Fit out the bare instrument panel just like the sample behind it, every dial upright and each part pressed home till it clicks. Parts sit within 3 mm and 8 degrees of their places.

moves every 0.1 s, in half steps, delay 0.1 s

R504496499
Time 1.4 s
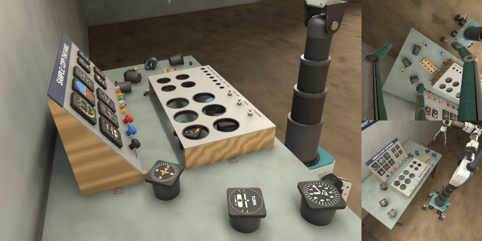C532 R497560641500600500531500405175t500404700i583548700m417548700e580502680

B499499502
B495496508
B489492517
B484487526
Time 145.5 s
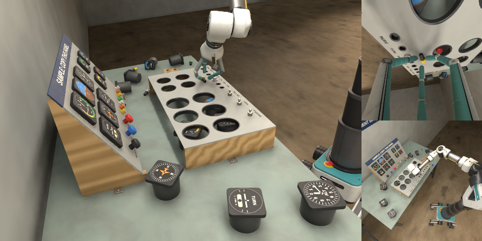C532 R516618527488587547415466540026t500480700i517510700m483510700e560521575

R492482529446526495500e522478617
R494486529450526494500t500499500e524484603
R493488533447530491500i501501500
R492488538442532486500
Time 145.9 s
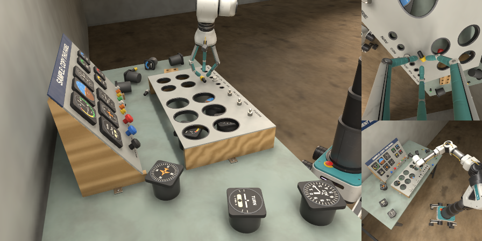C532 R515616530496598520422484560028t500480700i518510700m482510700e564517593

R491486540441534484500
R490486538445532483500t500499500m499500500
R493488531451528483500
R492490529455526482500i501500500m499501500
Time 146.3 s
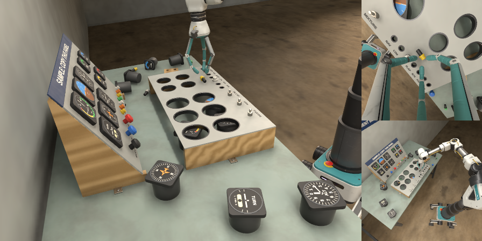C532 R514615534506599489434512574030t500479700i518511700m482510700e570514609

R493492531451528477500
R492494538446532472500t500499500
R492494542440534467500
R491494540440532466500
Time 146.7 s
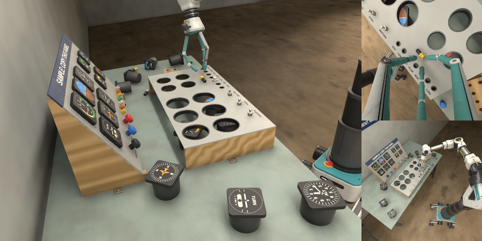C532 R513614537515591461450541576031t500478700i519511700m481511700e574514616

R489494534446528466500
R493496525452524470500i501501500m499500500
R499502511461520474500
R504506499469516480500
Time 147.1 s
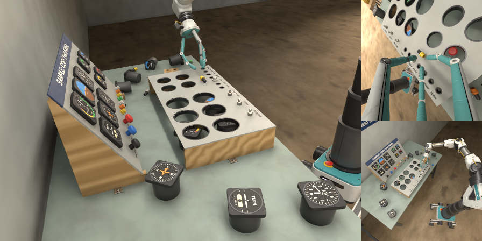C532 R511613541522571433472570566032t500477700i520511700m480511700e574517615

R505506494479510485500
R505504494487506491500
R505502496
hold
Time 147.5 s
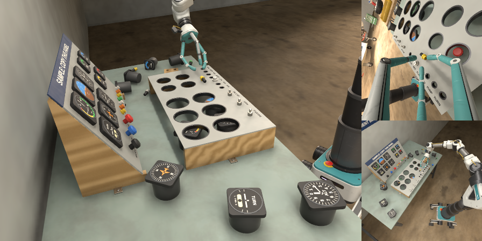C532 R511614540523561424482579558033t500477700i520512700m480511700e573521612

hold
hold
hold
R505514482500490500500
R507532467500482500500
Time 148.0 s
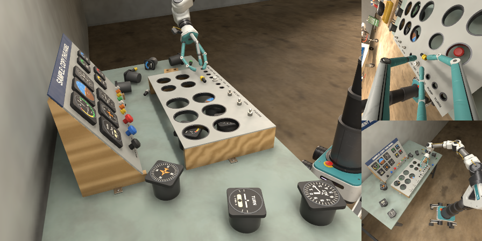C532 R512614540523561424482580558033t500477700i520512700m480511700e573522611

R510540457
R512538461500490500500
R512528476e494538466
R511522486e499536475
